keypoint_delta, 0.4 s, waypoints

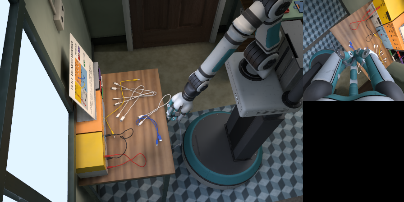R 94 1253 633, -39 90 -20, -19 13 97, 6, tips 0 -10 146, 11 -4 146, 8 10 146, -6 9 146, -9 -3 146. Base. Camera 2360, 0 87 50, 100 0 0

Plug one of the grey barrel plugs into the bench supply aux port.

R440625497453470495458471484t501512493i483506489m489485489r511485489l518506488 B500500500
